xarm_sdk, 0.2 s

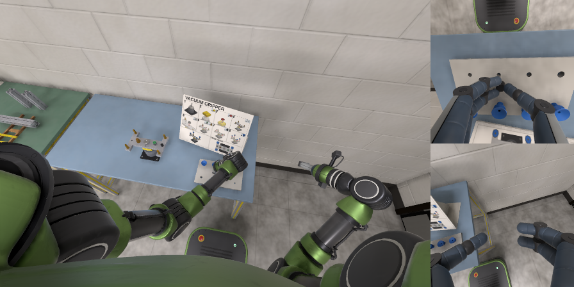R 443 -331 331, 59 -13 -80, -20 -98 1, 44, tips 0 -31 129, 12 30 131, -12 30 131. L 443 33 58, 0 -5 -100, 12 99 -5, 5, tips 0 11 144, 12 -10 146, -12 -12 146. Base. Camera 99 11 969, 51 9 -85, 18 -98 0
right.set_servo_cartesian([442.5, -330.8, 331.5, 179.6, -37.3, -11.5])
right.set_gripper_position(295)
right.move_thumb(0.0, -30.9, 129.3)
right.move_index(11.5, 29.9, 130.8)
right.move_middle(-11.5, 30.1, 131.0)
left.set_servo_cartesian([442.6, 33.4, 58.4, -176.9, 0.2, 172.9])
left.set_gripper_position(31)
left.move_thumb(0.0, 11.0, 144.3)
left.move_index(11.5, -9.8, 146.0)
left.move_middle(-11.5, -11.5, 145.9)
base.move(0.0, 0.0, 0.0)

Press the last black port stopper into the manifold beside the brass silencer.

right.set_servo_cartesian([442.7, -330.7, 331.4, 179.5, -37.3, -11.5])
right.set_gripper_position(294)
right.move_thumb(0.0, -30.7, 129.2)
right.move_index(11.5, 30.0, 130.8)
right.move_middle(-11.5, 30.2, 131.0)
left.set_servo_cartesian([487.2, 66.6, 85.3, -176.0, 0.9, 189.8])
left.set_gripper_position(0)
left.move_thumb(0.0, 2.3, 140.5)
left.move_index(11.5, -2.8, 143.0)
left.move_middle(-11.5, -5.0, 143.7)
base.move(-0.1, 0.0, 0.0)
